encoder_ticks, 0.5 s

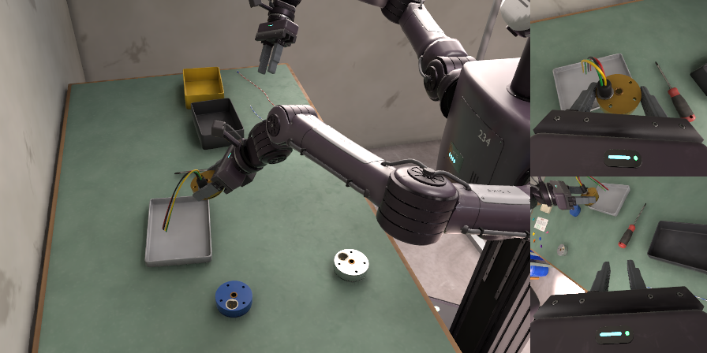R joints 3 102 13 83 -83 50 -110, 461 -449 221, 35 61 -72, 51 -76 -40, 29. L joints 104 6 -100 76 -50 -15 -45, 646 -135 119, 61 -36 -70, -44 -89 7, 72. Torso joints 601. Camera 667 704 815, -14 -76 -63, -99 16 1
2084,3214,2197,2995,1103,2613,798,29,3228,2112,906,2916,1479,1879,1542,72,601

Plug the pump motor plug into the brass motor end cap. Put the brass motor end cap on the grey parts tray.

2086,3212,2199,2997,1102,2611,800,29,3156,2090,797,2857,1681,1685,1500,62,601
